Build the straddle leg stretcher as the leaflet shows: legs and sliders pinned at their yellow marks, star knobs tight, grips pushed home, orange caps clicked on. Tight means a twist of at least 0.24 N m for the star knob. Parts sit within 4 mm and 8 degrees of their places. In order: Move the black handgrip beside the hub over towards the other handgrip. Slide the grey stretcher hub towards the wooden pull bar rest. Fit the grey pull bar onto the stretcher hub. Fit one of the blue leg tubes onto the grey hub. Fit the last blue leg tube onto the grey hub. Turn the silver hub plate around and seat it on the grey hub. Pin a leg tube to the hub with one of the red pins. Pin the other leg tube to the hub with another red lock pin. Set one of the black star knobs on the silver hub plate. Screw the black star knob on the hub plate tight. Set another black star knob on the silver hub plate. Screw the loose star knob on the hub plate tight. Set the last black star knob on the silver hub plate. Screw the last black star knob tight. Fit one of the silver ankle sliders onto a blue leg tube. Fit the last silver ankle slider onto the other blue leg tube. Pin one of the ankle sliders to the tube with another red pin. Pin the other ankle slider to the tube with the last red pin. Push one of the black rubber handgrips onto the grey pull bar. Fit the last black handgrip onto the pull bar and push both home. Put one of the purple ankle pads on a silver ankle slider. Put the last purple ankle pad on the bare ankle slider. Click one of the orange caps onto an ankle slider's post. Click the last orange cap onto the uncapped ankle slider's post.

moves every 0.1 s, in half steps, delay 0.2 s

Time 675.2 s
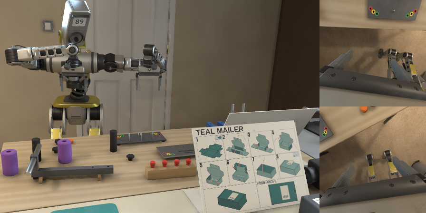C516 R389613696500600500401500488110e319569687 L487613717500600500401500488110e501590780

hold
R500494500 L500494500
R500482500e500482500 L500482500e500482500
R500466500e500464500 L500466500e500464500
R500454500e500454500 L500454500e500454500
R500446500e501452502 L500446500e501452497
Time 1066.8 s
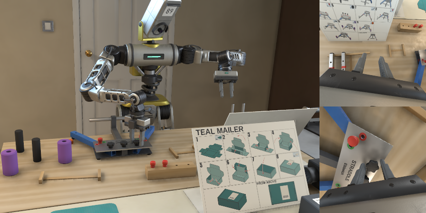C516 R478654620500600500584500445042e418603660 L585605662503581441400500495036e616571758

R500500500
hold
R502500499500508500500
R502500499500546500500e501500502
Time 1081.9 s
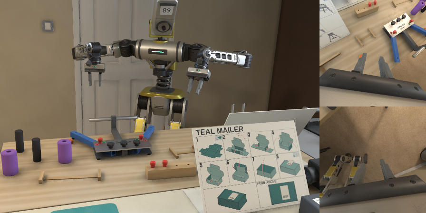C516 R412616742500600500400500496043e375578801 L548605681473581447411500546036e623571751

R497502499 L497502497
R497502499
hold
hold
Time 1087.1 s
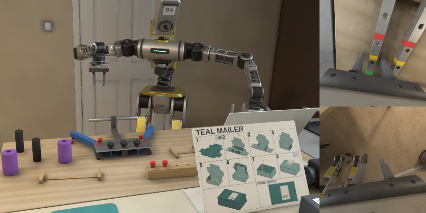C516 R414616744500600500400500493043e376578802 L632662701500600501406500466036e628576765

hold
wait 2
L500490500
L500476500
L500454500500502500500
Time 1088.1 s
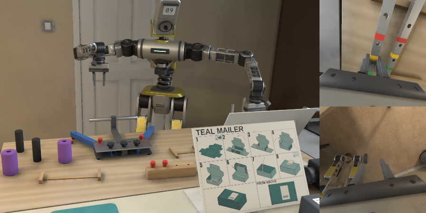C516 R415616744500600500400500493043e376578802 L631648701500600500405500470019e630571769

L458402504500522500500
L440412503500522500500
L425424504501522502500
L411442503501522502500
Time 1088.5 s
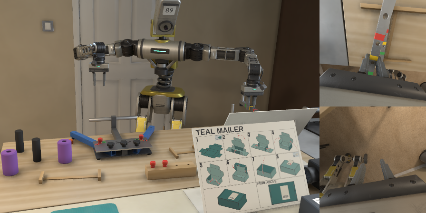C516 R415616744500600500400500493043e376578802 L622627701501600500401501486019e631568773

L401458504500522500500
L394472504500522500500
Re499500498 L392482505500522500500e487506462
L393494507501522502500
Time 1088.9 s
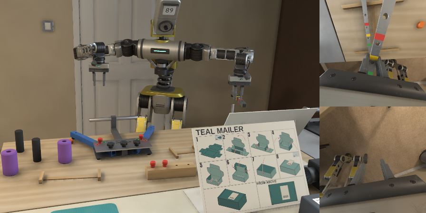C516 R415616744500600500400500493043e376578802 L605618702501600500400501500019e630569770

L392500505501522502500
L391508508501518502500
L392512505500514500500
L393518507500510500500
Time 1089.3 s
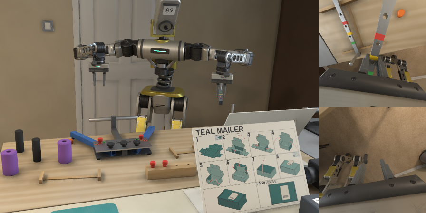C516 R415616744500600500400500493043e376578802 L578618703500600500402500518019e625572757

L393520507
L395524506e449518436
L397526505e440518435
L397528505e438522441
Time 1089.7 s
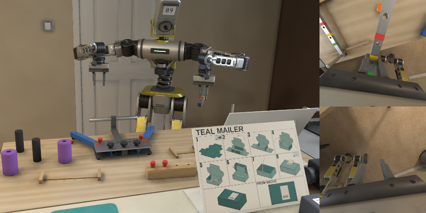C516 R414616744500600500400500493043e376578802 L555622704501600500402501522019e615576743

L397530505e430526444
L397534505e426526448
L400536506e422528454
L404536506e423522461
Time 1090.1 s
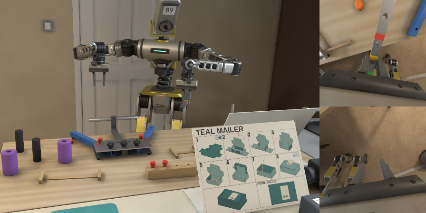C516 R415616744500600500400500493043e376578802 L536628705501600500402501522019e604580733

L412534505
L434524504
L460516503
L483506501
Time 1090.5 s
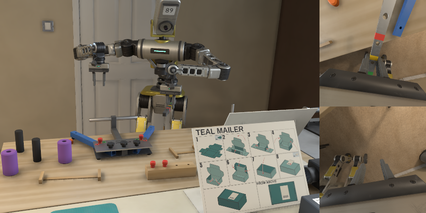C516 R414616744500600500400500493043e376578802 L514637706501600500402501522019e584586723

hold
hold
hold
hold
hold
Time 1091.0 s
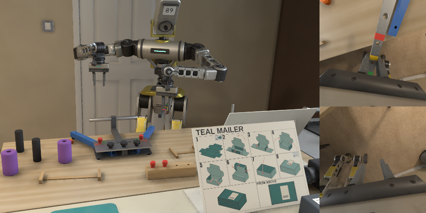C516 R414616744500600500400500493043e376578802 L512638706500600500402500522019e582587722

L497502512
L495508527
L490518551
L487526568
L483534578
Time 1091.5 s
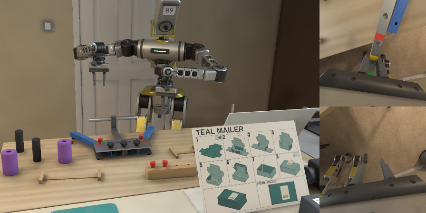C516 R414616744500600500400500493043e376578802 L511640710500600500402500522019e582588723

L482538581503500501500
L483544578
L481552570
L482562552
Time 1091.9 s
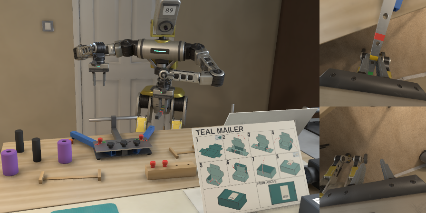C516 R414616744500600500400500493043e376578802 L507649729500600500402500522019e579596724

L481564531
L487546506
L492522488e494502501
L495506480e498492495
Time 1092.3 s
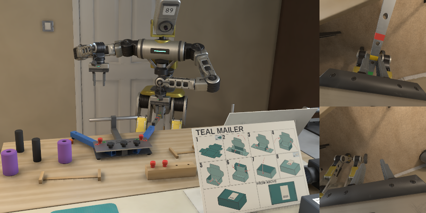C516 R414616744500600500400500493043e376578802 L503662736500600501402500522019e575604727

L494498478
L495496480
L495496480
L495498480
